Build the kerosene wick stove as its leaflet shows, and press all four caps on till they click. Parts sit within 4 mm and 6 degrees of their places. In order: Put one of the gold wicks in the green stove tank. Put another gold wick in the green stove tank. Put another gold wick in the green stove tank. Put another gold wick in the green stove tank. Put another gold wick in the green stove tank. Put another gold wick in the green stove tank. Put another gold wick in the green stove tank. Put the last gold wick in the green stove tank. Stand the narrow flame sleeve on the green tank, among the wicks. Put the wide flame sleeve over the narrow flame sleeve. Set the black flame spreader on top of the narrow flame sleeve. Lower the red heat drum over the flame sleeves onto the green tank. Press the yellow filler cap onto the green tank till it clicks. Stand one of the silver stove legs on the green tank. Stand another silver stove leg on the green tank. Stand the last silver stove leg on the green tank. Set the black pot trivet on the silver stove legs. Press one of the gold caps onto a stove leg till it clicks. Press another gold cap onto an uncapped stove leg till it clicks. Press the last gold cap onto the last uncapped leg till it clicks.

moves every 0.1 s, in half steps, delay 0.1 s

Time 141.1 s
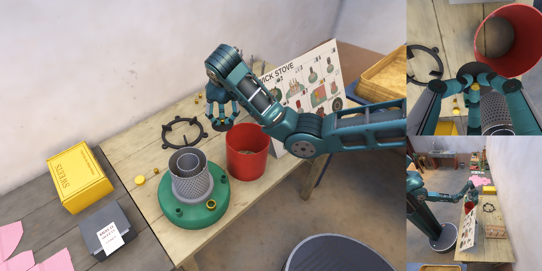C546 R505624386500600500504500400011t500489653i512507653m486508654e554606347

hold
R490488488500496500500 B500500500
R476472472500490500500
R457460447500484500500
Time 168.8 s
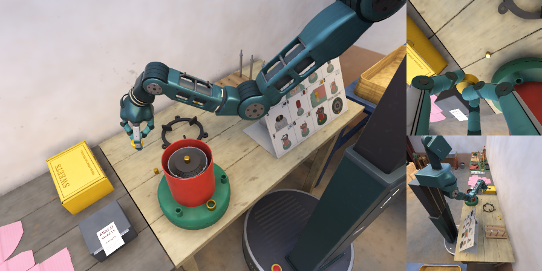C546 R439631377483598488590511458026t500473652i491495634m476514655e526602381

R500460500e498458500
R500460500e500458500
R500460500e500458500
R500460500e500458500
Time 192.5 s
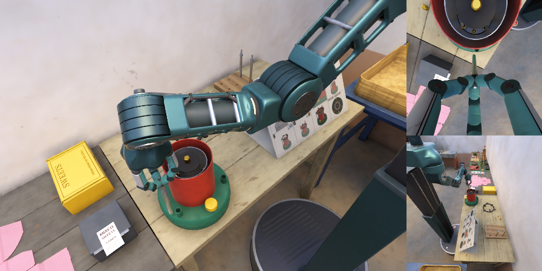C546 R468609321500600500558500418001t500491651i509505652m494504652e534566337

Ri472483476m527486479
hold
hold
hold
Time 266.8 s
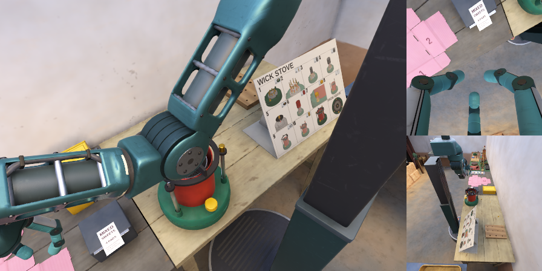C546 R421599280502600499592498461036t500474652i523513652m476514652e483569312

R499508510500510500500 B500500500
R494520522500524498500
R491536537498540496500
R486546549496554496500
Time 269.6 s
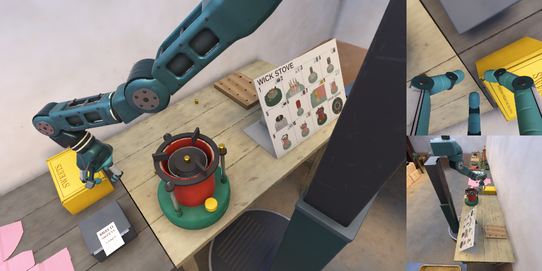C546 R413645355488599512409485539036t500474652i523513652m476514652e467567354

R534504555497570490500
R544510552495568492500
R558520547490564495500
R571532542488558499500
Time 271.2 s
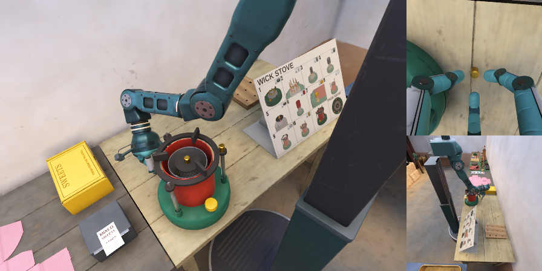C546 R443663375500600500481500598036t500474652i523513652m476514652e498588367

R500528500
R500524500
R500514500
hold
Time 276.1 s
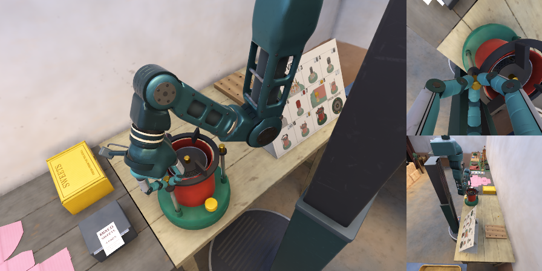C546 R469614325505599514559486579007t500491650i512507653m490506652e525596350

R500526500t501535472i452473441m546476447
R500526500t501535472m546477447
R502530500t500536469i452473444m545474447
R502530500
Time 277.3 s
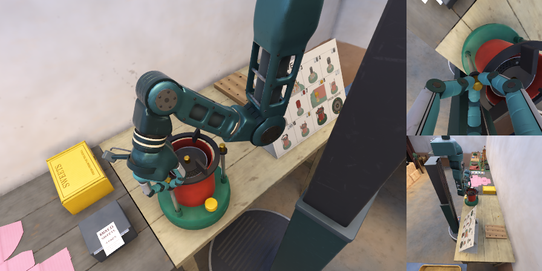C546 R470616326505599514559486579006t500493649i513508653m490506651e526596350

hold
R498502498t500527480i458476461m537478464
R500506496t500510495i483490491m515491491
Rt500499500i500500501m500500501
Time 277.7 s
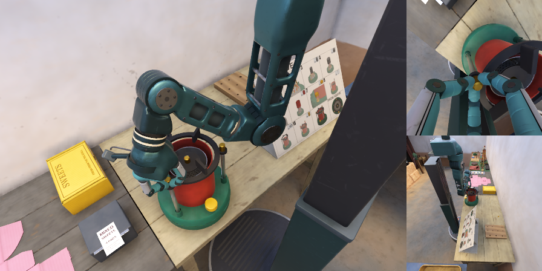C546 R469616325505599514559486579006t500492649i513508654m490506651e527596350

Ri501500500m499500500
Rt500499499i501501499m499500499
R500498500t500499499i501501499m499500499
R498482502t500494500i505503499m495503499
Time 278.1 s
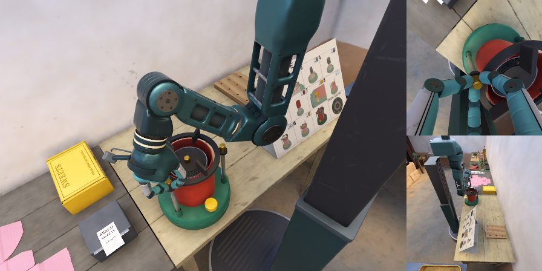C546 R470616325505599514559486579012t500489650i516509654m488507653e527596351

R498464502t500485501i509505498m489507499
R490458505500498502500t500485502i507504498
R477464510498494502500t500492502i504502499m493504500
R450484522494488501500m498501501
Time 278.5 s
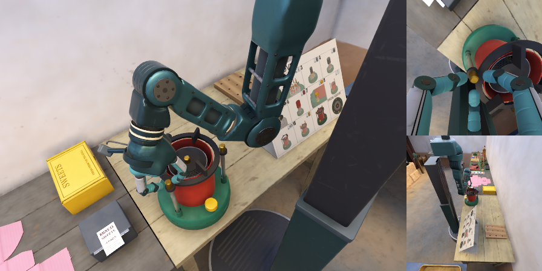C546 R468609326504599513559487580035t500475651i523513652m478513652e520595348

R421506534494484501500t500500501
R404526544496478502500i499500500
R400542550496474502500
R403554552498472502500
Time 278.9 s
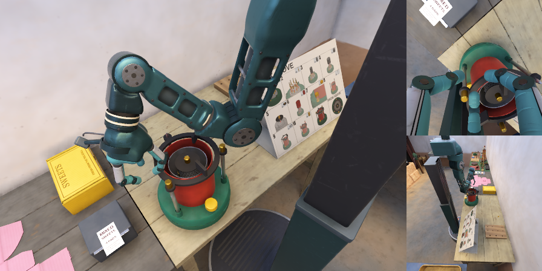C546 R451612333502600510547491588036t500474652i523513652m477513652e508593350

R407560552498470502500
R415564553498466502500
R425566558498464502500
R437568561498458502500
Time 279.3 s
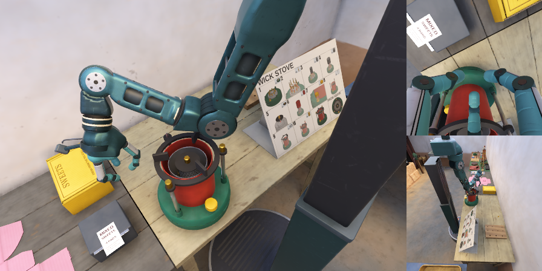C546 R431625345499600508525493597036t500474652i523513652m477513652e496588355

R451568562498452502500
R466568565498448502500
R482564567498446500500
R498558568498442500500
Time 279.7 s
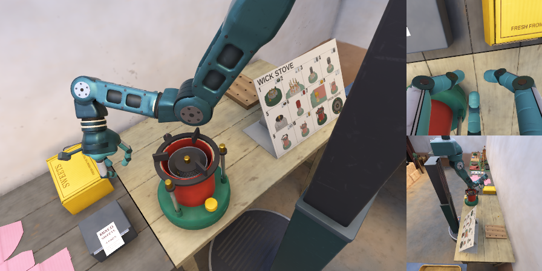C546 R421640359497600505490495599036t500474652i523513652m477513652e485582362

R510552569498440500500
R520544570498438500500
R528536571498438500500
R532528571498438498500
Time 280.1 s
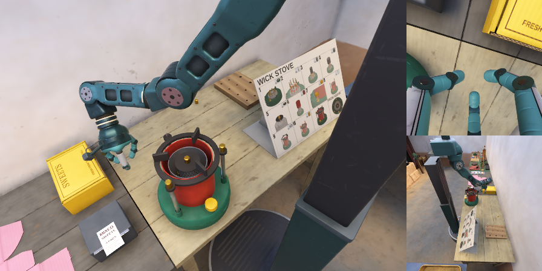C546 R424650374496600501448497585036t500474652i523513652m477513652e478575370

R534518571500438498500
R534508573500440498500
R530502569500444498500
R521496556500456498500
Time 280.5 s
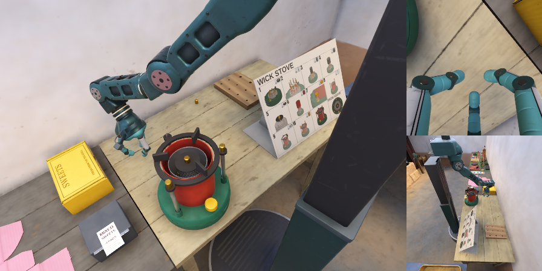C546 R432654390497600499416498554036t500474652i523513652m477513652e474569377

R515496537500470498500
R506498519502484500500
hold
hold
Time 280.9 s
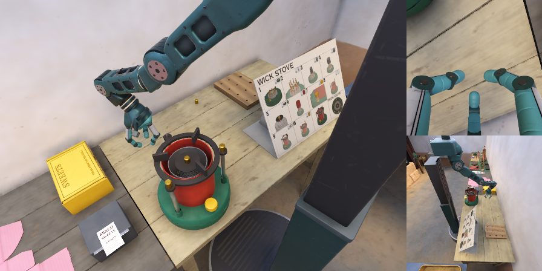C546 R434653397498600498407499537036t500474652i523513652m477513652e474568379

hold
R505498512500492498500
R510494529500480498500
R514486549500468500500
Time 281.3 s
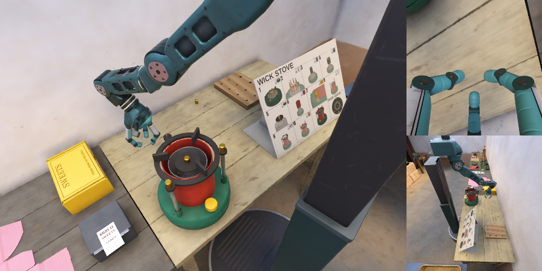C546 R435653399499600499405499532036t500474652i523513652m477513652e473567380

R519478564500456500500
R522474574500450498500
R522470578500446496500
R522466578500446498500
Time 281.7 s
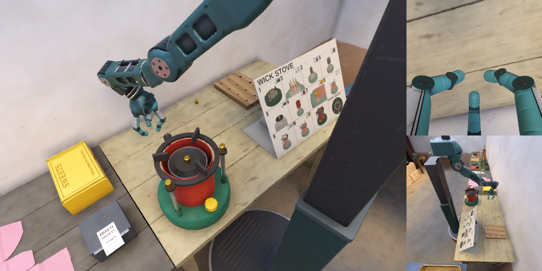C546 R439649411499600498400500505036t500474652i523513652m477513652e475568383

R522464578502446498500
R524466576502446498500
R528466573502444496500
R532468569502444496500
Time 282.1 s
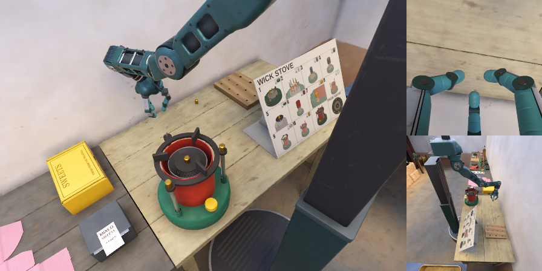C546 R444641430502600499408501460036t500474652i523513652m477513652e481571387

R537474567502442498500
R543482564502442498500
R549492558504440498500
R554504553504440498500
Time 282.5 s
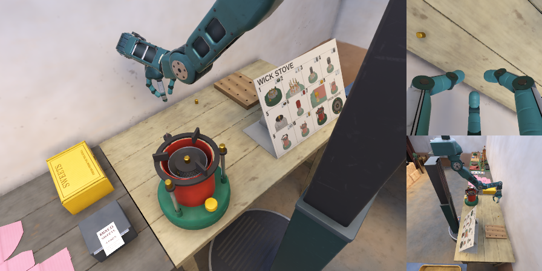C546 R453635444503600501433503425036t500474652i523513652m477513652e491577387

R556516551504442498500
R556530549504444498500
R554544549506444500500
R552554550506446500500
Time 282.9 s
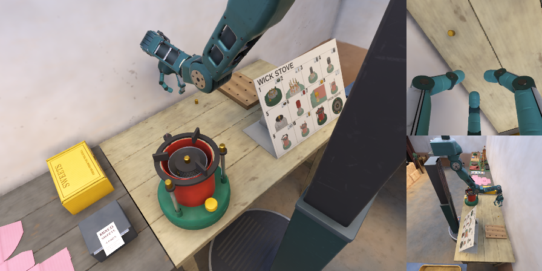C546 R465640456503600505471506404036t500474652i523513652m477513652e503584386

R550560552504450500500
R544564554504456500500
R536564549504460502500
R527552538504470502500
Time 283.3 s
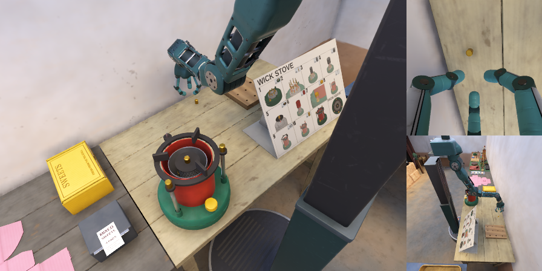C546 R475653467500600509507509401036t500474652i523513652m477513652e510584390

R518534528504480502500
R507518513
hold
R498500500500500500500
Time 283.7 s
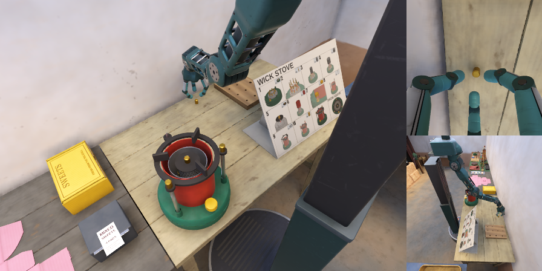C546 R478659472498599510519511402036t500474652i523513652m477513652e511583393

hold
hold
R500514498
R500528498
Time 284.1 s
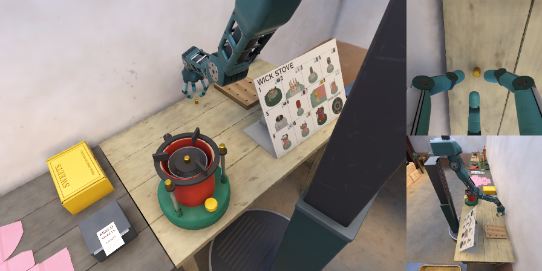C546 R478660472498599511519511402036t500474652i523513652m477513652e510582393

R500532498
R500530498500498500500
R500528500
R500526500
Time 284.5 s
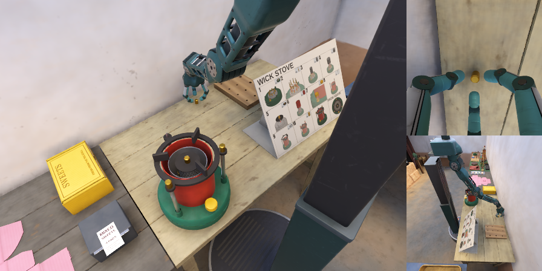C546 R478666472498599510520510403036t500474652i523513652m477513652e509580397

R500514500
hold
hold
hold
Rt500508502i494497501m506497501
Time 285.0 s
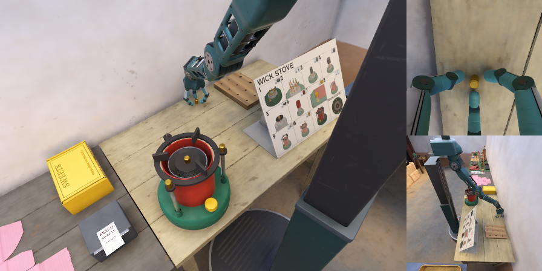C546 R478669472498599510520511403036t500474652i523513652m477513652e508578399

hold
Rt500510500i494497501m506497501
Rt500508498i493496500m507496499
Ri493496499m507496499
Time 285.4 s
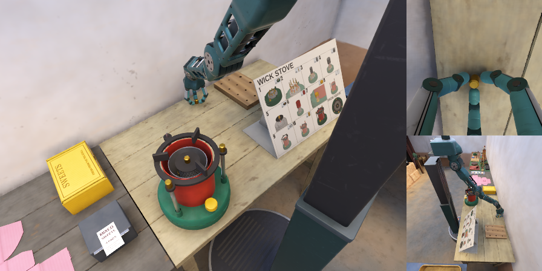C546 R478669472498599510520511403018t500485653i516509654m484509654e508578399

hold
Rt500502500i495497499m504497499
Rt500504500i493496498m507496498
Rt500505499i490495496m509495496
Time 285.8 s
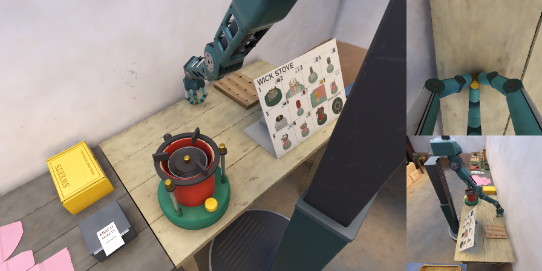C546 R478669472498599510520511403012t500487653i513508654m487507654e508578399

Rt500506498i489494495m510494496
Rt500507497i488493494m512493494
Rt500507495i488493493m512493493
R500498500t500510495
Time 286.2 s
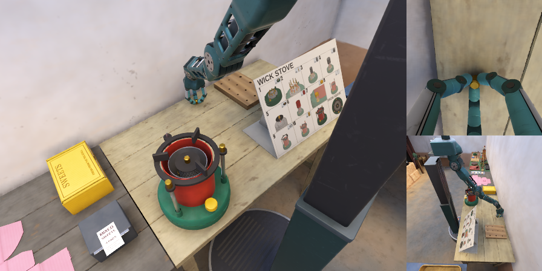C546 R478669472498599510520511403011t500487653i512507654m488507654e508578399

R500486500t500526484i468482475m532482475
R498472498498500500500t500538471i456474452m545474452
R498456480496496500500t500540466i453473443m548473442
R497444460494490498500i454473444
